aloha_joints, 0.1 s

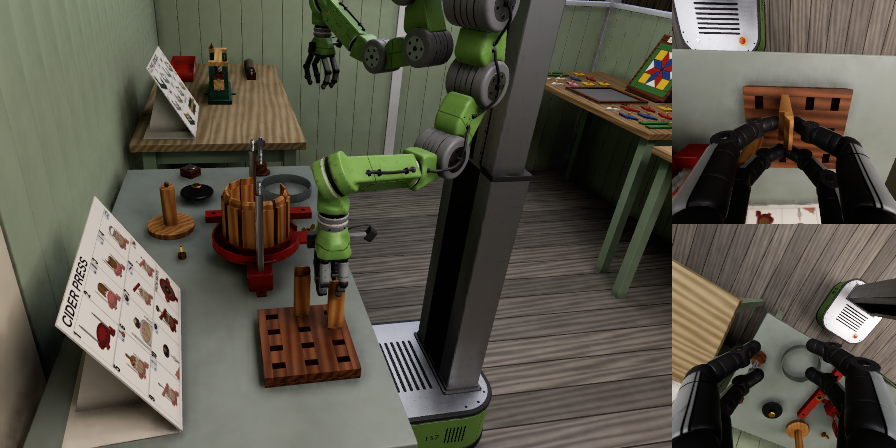R joints 62 -26 86 58 106 163 -78, 258 -531 332, 0 0 -100, -53 85 0, 50, tips 18 -33 147, 18 33 147, -18 33 146, -18 -32 146. L joints 29 -13 31 82 136 125 17, 393 368 131, 0 0 -100, 0 100 0, 8, tips 18 13 145, 18 -11 146, -18 -4 146, -18 6 146. Torso joints 831. Base. Camera 591 1223 765, -20 -85 -48, -98 20 6
[0.504, -0.219, 0.538, 1.430, 2.378, 2.185, 0.296, 0.07, 0.018, 0.013, 0.145, 0.018, -0.011, 0.146, -0.018, -0.004, 0.146, -0.018, 0.006, 0.146, 1.081, -0.451, 1.503, 1.004, 1.855, 2.849, -1.355, 0.40, 0.018, -0.033, 0.147, 0.018, 0.033, 0.147, -0.018, 0.033, 0.146, -0.018, -0.032, 0.146, 0.831, 0.000, 0.000, 0.000]

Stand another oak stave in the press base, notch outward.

[0.504, -0.240, 0.588, 1.448, 2.330, 2.261, 0.249, 0.00, 0.018, -0.003, 0.139, 0.018, 0.011, 0.134, -0.018, 0.020, 0.132, -0.018, -0.017, 0.133, 1.082, -0.451, 1.503, 1.004, 1.855, 2.849, -1.356, 0.40, 0.018, -0.033, 0.147, 0.018, 0.033, 0.147, -0.018, 0.033, 0.146, -0.018, -0.032, 0.146, 0.831, 0.000, 0.000, 0.000]
